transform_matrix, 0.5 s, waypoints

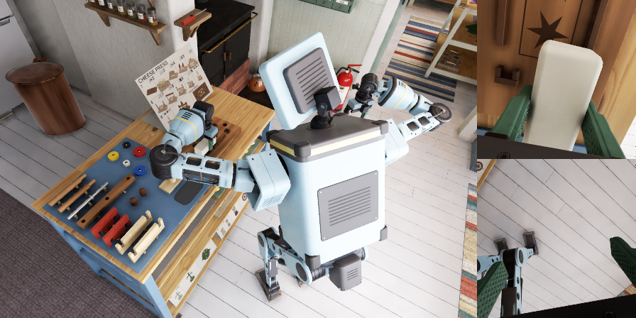R 326 -380 938, 1 -1 -100, 1 -100 1, 110. L 458 335 877, 0 0 -100, -79 -61 0, 49. Base. Camera -462 587 1892, 59 -27 -76, -37 -93 4
right matrix: 1.000 0.009 0.008 0.326 0.009 -1.000 -0.007 -0.380 0.008 0.007 -1.000 0.938; gripper: 0.110
left matrix: 0.607 -0.795 -0.003 0.458 -0.795 -0.607 0.000 0.335 -0.002 0.002 -1.000 0.877; gripper: 0.049
base: 0.000 0.000 0.000

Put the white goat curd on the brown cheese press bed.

right matrix: 1.000 0.000 0.000 0.326 0.000 -1.000 0.000 -0.380 0.000 0.000 -1.000 0.939
left matrix: 0.614 -0.790 0.002 0.524 -0.790 -0.614 -0.001 0.284 0.002 -0.001 -1.000 0.869; gripper: 0.048
